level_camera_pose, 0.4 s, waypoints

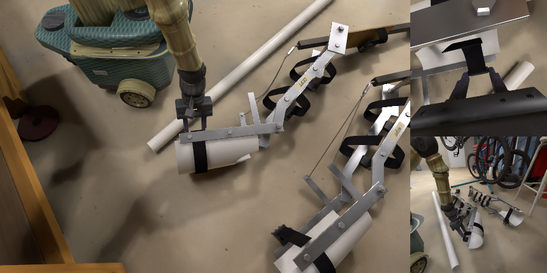R -114 754 390, -8 92 -39, -98 -15 -14, 45. Camera 871, -10 89 44, 99 11 0
R471688347492592461402485486045

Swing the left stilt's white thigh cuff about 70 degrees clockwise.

R480687375469588463407481532030
